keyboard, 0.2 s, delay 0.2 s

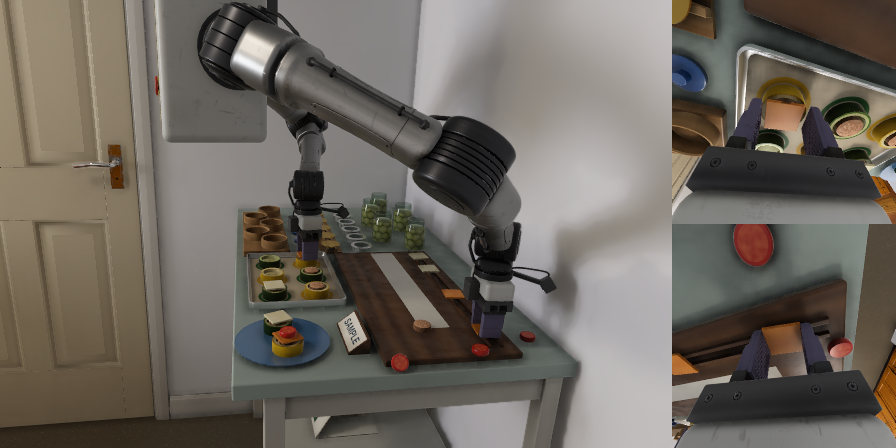R 306 461 887, 0 100 0, 5 0 -100, 40. L -56 454 1241, 0 100 0, 28 0 -96, 51. Base. Camera 495, 1 29 96, 100 -4 0

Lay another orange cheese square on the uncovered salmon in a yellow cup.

R> a10 r17 w5 x1 L> d9 r14 w2
